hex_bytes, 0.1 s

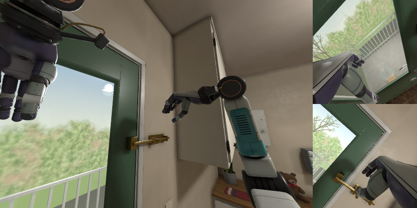R 54 -43 420, -53 74 41, -58 -67 46, 40, tips 15 18 122, 21 73 123, 4 74 123, -12 75 120, -28 77 107. L -231 -21 187, 0 100 0, 79 0 -62, 93, tips 15 10 122, 21 -103 119, 4 -105 123, -13 -106 119, -28 -102 98. Camera 1674, 0 -20 98, 100 0 0

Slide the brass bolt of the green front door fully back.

7AE7CA87C70680A7FF98B7F47A681A80084180D80082880D800800800800800800800800800800800800000800800800800800800800800800800800800800800800
